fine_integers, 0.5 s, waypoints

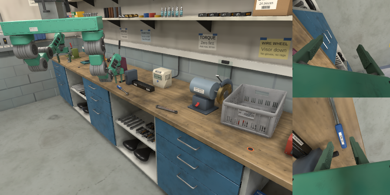R 519 -297 71, 0 0 -100, -46 89 0, 48. L 624 245 294, 0 0 -100, 0 100 0, 104. Base. Camera -1385 -580 731, 91 1 -41, -2 -100 -5
51937,-29729,7064,-7408,30516,-17,4763,62366,24469,29404,1,-31410,6,10400,0,0,0

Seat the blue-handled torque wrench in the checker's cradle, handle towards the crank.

51821,-29824,860,-7449,30540,-34,4763,62405,24476,29435,0,-31419,-3,10400,-15,-13,-1
